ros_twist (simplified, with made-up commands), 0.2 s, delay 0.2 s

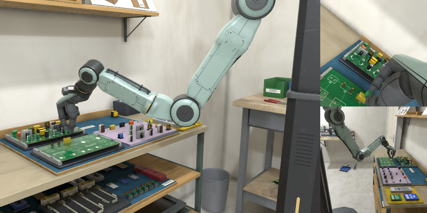R 686 211 89, 5 -2 -100, 97 -22 6, 1, tips 19 41 148, 22 68 150, 9 54 76, -13 52 67. Base. Camera -158 1022 418, 47 -86 -21, -87 -49 1

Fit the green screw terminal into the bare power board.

twist: {linear: {x: 0.042, y: 0.163, z: -0.027}, angular: {x: 0.00, y: 0.00, z: 0.00}}
gripper: {position: 0.000}
thumb: {thumb_x: 0.000, thumb_y: 0.000, thumb_z: 0.000}
index: {index_x: 0.000, index_y: 0.000, index_z: 0.000}
middle: {middle_x: 0.000, middle_y: 0.000, middle_z: 0.000}
ring: {ring_x: 0.000, ring_y: 0.000, ring_z: 0.000}
cmd_vel: {linear: {x: 0.000, y: 0.000}, angular: {z: 0.00}}
